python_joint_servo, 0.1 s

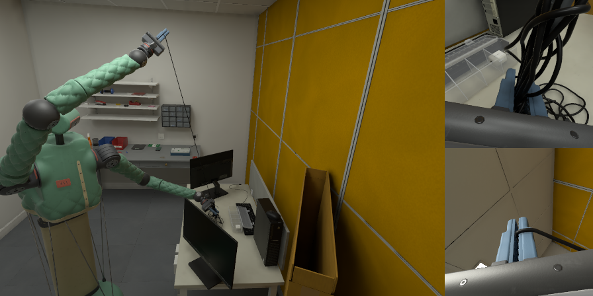R joints 134 -6 -67 74 -13 -23 20, 443 464 1375, 13 74 66, 50 52 -69, 3. L joints 147 141 -145 89 116 -26 -91, 496 869 108, 95 4 -31, -6 -95 -29, 12. Torso joints 827. Camera 1577 -397 1236, -60 73 -33, 76 65 4
right.servo_j([2.342, -0.109, -1.164, 1.283, -0.221, -0.408, 0.346])
right.gripper.move(0.003)
left.servo_j([2.567, 2.457, -2.524, 1.548, 2.023, -0.462, -1.592])
left.gripper.move(0.012)
torso.move(0.827)

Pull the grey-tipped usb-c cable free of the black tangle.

right.servo_j([2.354, -0.107, -1.163, 1.267, -0.217, -0.393, 0.343])
right.gripper.move(0.000)
left.servo_j([2.577, 2.465, -2.522, 1.539, 2.028, -0.473, -1.607])
left.gripper.move(0.000)
